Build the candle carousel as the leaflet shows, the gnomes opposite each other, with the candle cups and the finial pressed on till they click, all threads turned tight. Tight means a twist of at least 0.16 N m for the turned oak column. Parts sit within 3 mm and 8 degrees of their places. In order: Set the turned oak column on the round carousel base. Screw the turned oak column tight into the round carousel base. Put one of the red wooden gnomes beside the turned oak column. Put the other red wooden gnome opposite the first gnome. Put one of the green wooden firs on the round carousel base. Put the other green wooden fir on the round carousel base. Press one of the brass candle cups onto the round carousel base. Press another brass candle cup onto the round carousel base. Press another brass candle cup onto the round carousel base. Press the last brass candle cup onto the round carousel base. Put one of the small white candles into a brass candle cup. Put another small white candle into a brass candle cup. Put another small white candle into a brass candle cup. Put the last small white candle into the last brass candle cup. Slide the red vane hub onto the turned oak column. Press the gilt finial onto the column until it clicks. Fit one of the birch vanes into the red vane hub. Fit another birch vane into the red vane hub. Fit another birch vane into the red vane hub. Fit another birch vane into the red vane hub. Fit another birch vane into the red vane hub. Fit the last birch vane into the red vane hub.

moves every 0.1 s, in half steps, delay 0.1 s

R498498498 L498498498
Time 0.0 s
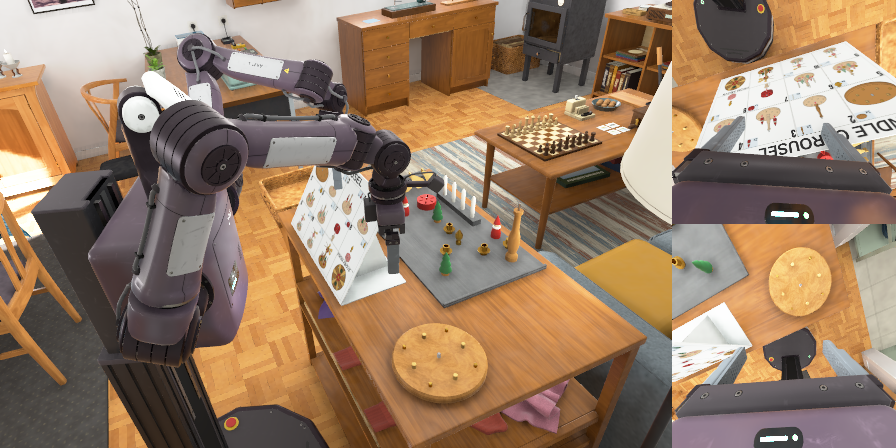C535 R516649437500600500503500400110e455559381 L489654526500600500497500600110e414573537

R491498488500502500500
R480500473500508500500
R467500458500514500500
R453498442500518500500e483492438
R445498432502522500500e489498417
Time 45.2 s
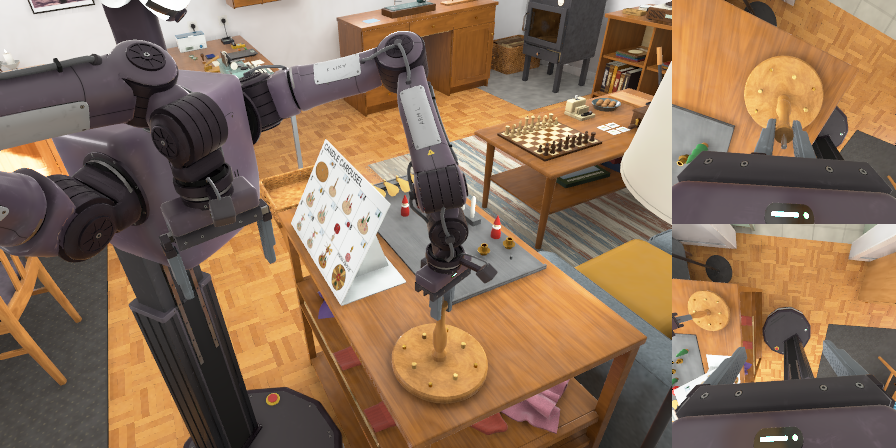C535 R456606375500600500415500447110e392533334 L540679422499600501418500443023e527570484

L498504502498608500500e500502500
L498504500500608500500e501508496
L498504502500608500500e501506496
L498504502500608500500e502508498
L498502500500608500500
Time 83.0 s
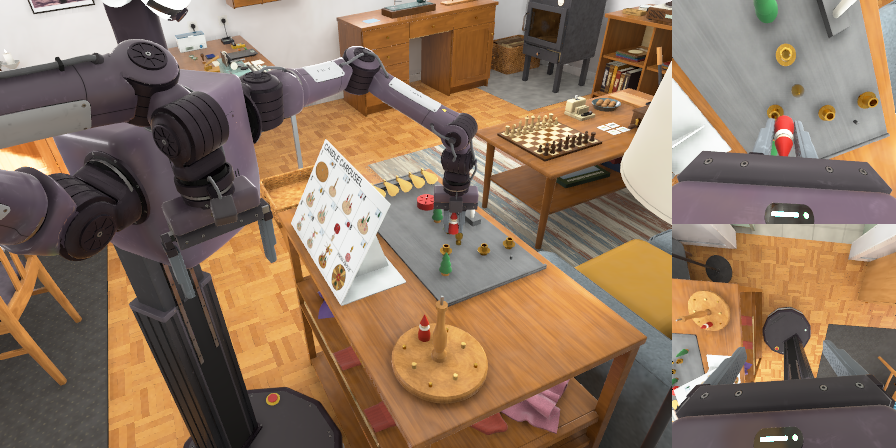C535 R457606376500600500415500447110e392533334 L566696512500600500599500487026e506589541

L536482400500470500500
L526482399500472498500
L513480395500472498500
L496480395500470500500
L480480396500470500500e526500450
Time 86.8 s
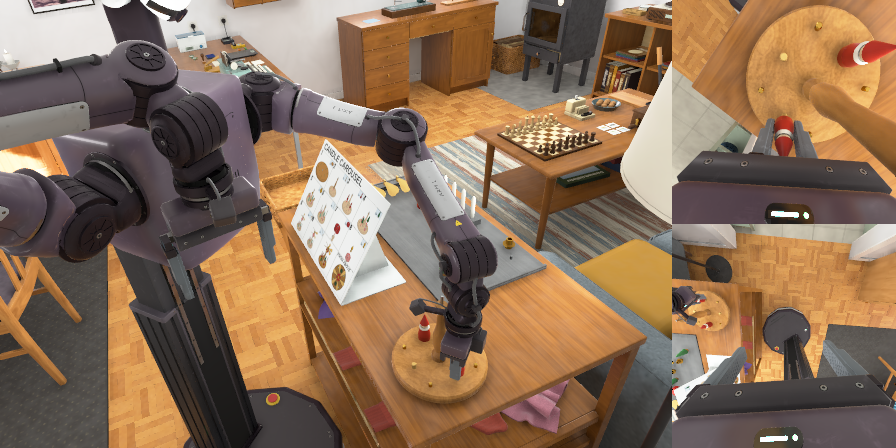C535 R457606375500600500415500447110e392533334 L546706407499600500547500588026e524602469

L496512503
L498510500
L498508502
L498508502
hold
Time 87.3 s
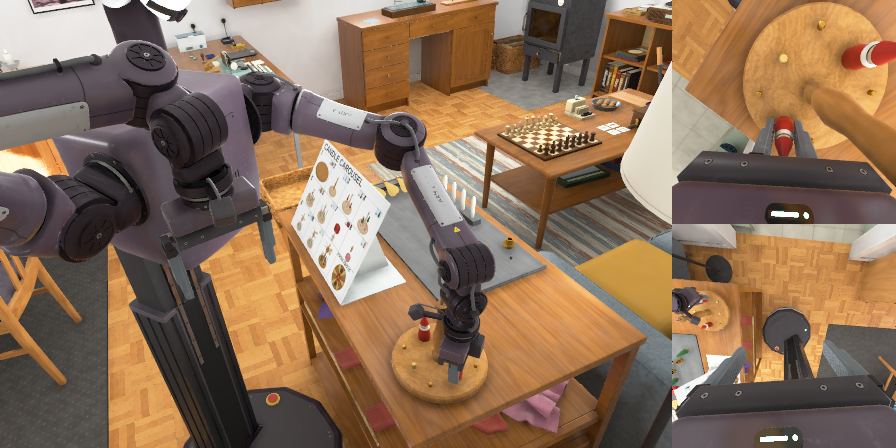C535 R457606375500600500415500447110e392533334 L546709408499600500547500588026e524604469

hold
hold
L498506502
L498512502
L498508502
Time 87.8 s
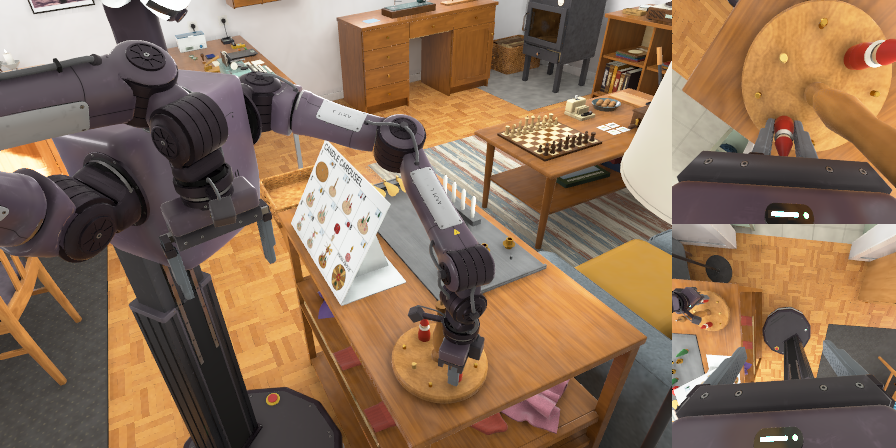C535 R457606375500600500415500447110e392533334 L546711408499600500547500588026e523605468

hold
hold
L500500502500500500512
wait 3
L498500502
hold
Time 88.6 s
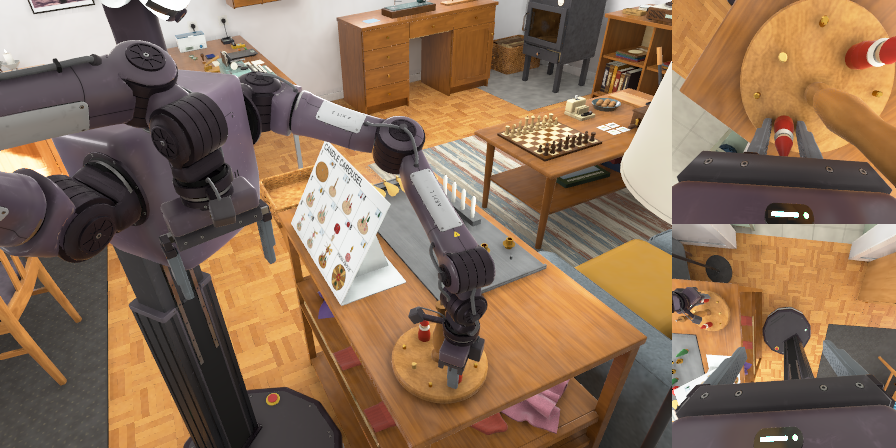C535 R457606375500600500415500447110e392533334 L546712408499600500547500588038e523605468

L498486502
L498464502e507478505
L498440502e512464510
L498420502e513458516
L504414511500500500512e514456520
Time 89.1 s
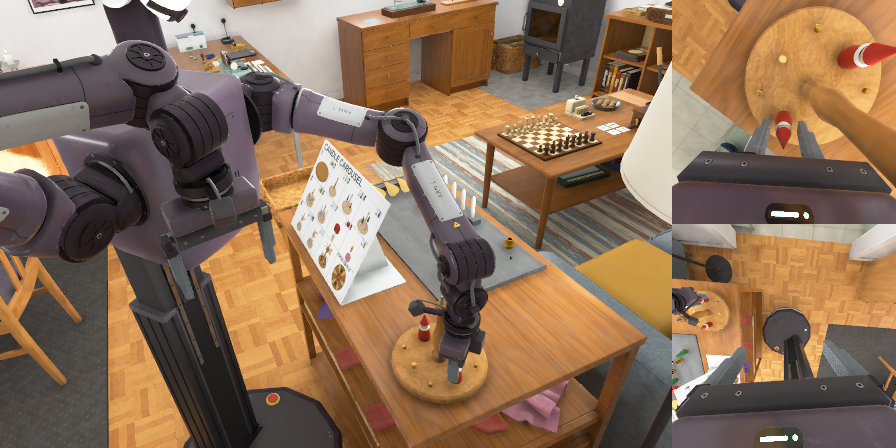C535 R457606375500600500415500447110e392533334 L546705408500600500547500588038e525601470

L517420531503500504500
L532442555503500505500
L544474575504500507500e507476535
L551498587504500509500e506478527
L555504589504500507500e505488523
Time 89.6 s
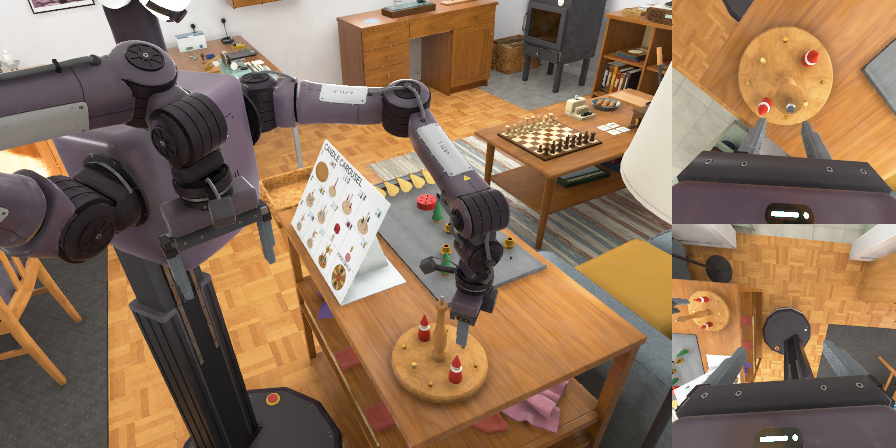C535 R456606375500600500415500447110e392533334 L553687419496600502547500588050e528590480

L551506589506500507500e499498523
Re504498501 L542508593506500507500e501502524
L532506595504500507500e500502529
L521506600503500505500
L504510605506500507500
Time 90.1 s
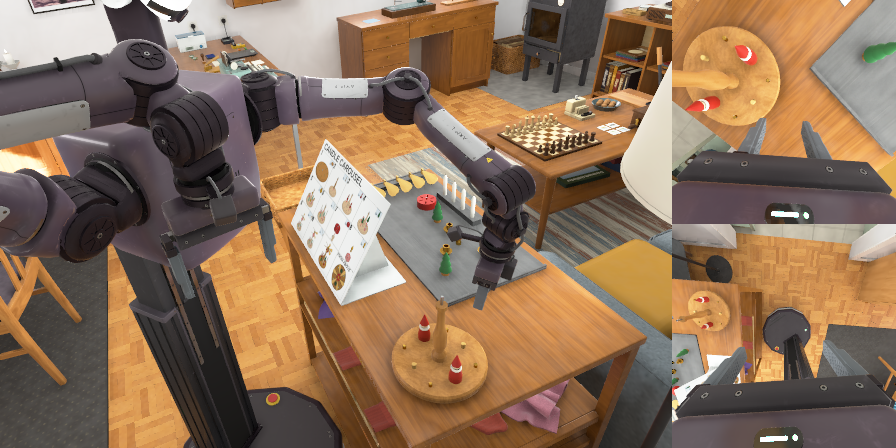C535 R457605375500600500415500447110e392533334 L566689444489599506547500588050e528588489

L491508604506498507500
L482506602504498507500
L478506603504500507500
L475506597506500507500
L476506589505500505500e487494544
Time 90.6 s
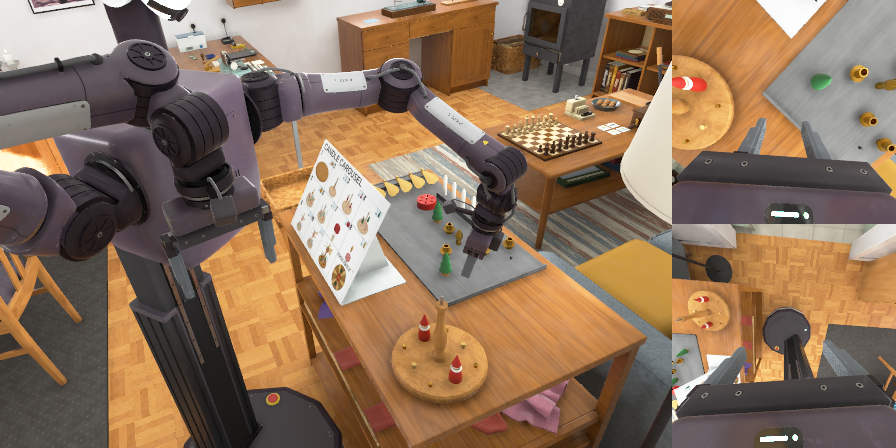C535 R457606376500600500415500447110e392533334 L564692473482598510547500588050e526588506

L481504573503500505500
L487502554
L490500533500500502500
hold
hold
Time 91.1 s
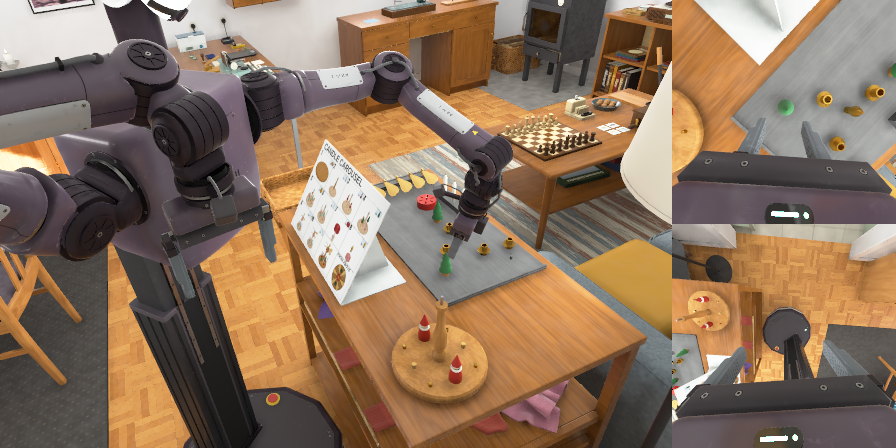C535 R457606376500600500415500447110e392533334 L560693491478597512547500588050e523587517

hold
hold
hold
hold
L496498499
L495498497
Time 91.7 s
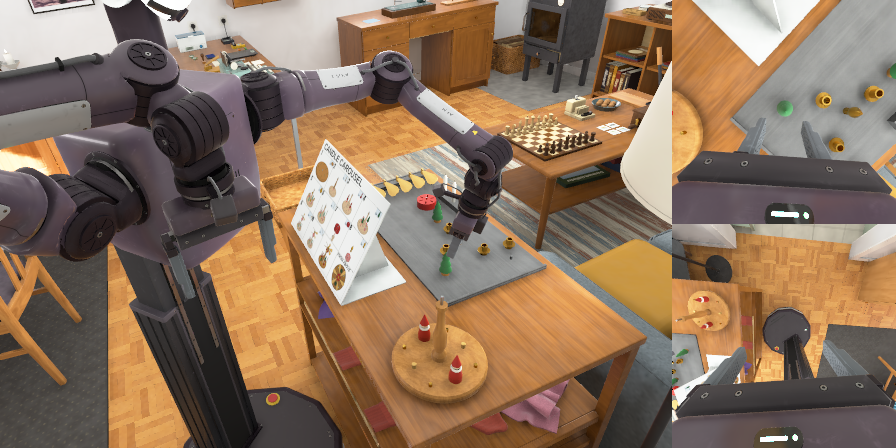C535 R457606376500600500415500447110e392533334 L560693491477597512547500588050e523587517

hold
hold
hold
L493514504
L489536508
L486554511
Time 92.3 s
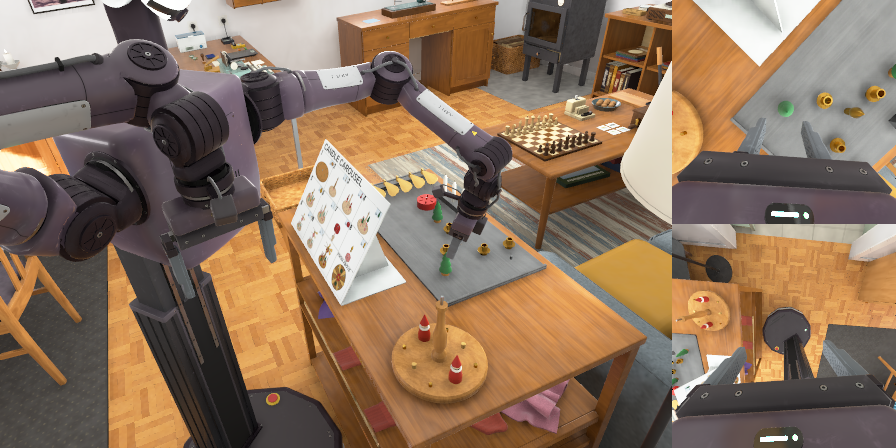C535 R457606376500600500415500447110e392533334 L560695491477597512547500588050e523588517

L482564512502500500500
L482562510
L485550507500500500500
L489534504
L493520504
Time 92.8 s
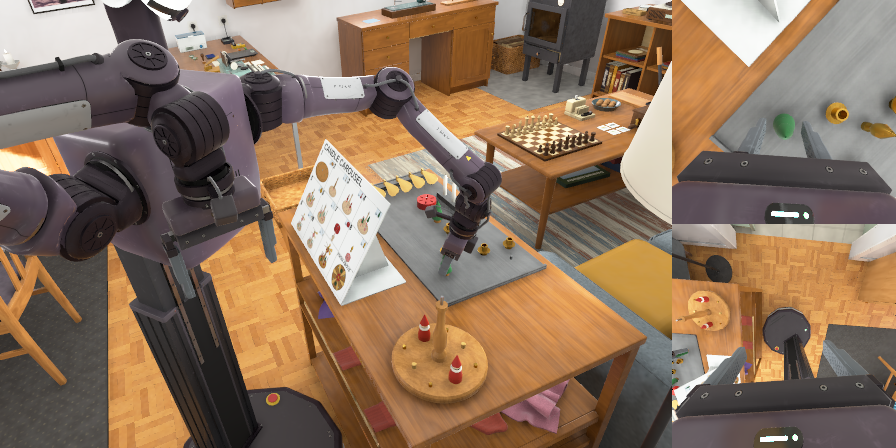C535 R457606376500600500415500447110e392533334 L556711494477596513547500588050e523596514

L494508501
hold
hold
L498498500500500500460
L498498500500500500460
L498498498500500500460
